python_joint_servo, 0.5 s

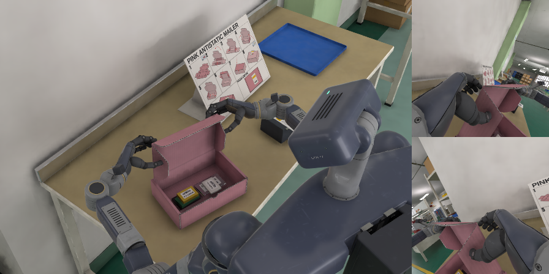R joints 34 50 -44 50 119 -67 -27, 621 -117 213, -15 93 -32, 90 27 35, 59, tips 15 10 124, 21 83 126, 4 83 125, -12 84 122, -27 86 109. L joints 34 44 -36 57 109 -67 -23, 614 116 214, -10 -94 -33, -91 23 -35, 59, tips 15 -10 124, 21 -83 125, 4 -83 125, -12 -84 122, -27 -86 109. Torso joints 596. Base. Camera -304 534 1241, 60 -40 -69, -54 -84 1
right.servo_j([0.600, 0.865, -0.772, 0.879, 2.079, -1.173, -0.470])
right.gripper.move(0.059)
right.move_thumb(0.015, 0.010, 0.124)
right.move_index(0.021, 0.083, 0.126)
right.move_middle(0.004, 0.083, 0.125)
right.move_ring(-0.012, 0.084, 0.122)
right.move_little(-0.027, 0.086, 0.109)
left.servo_j([0.585, 0.764, -0.628, 1.000, 1.901, -1.161, -0.397])
left.gripper.move(0.059)
left.move_thumb(0.015, -0.010, 0.124)
left.move_index(0.021, -0.083, 0.125)
left.move_middle(0.004, -0.083, 0.125)
left.move_ring(-0.012, -0.084, 0.122)
left.move_little(-0.027, -0.086, 0.109)
torso.move(0.596)
base.move(0.000, 0.000, 0.000)

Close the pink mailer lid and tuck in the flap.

right.servo_j([0.682, 0.603, -0.697, 1.039, 2.138, -1.265, -1.045])
right.gripper.move(0.058)
right.move_thumb(0.016, 0.011, 0.124)
left.servo_j([0.625, 0.505, -0.523, 1.136, 1.984, -1.269, -0.995])
left.gripper.move(0.057)
left.move_thumb(0.017, -0.011, 0.124)
torso.move(0.595)
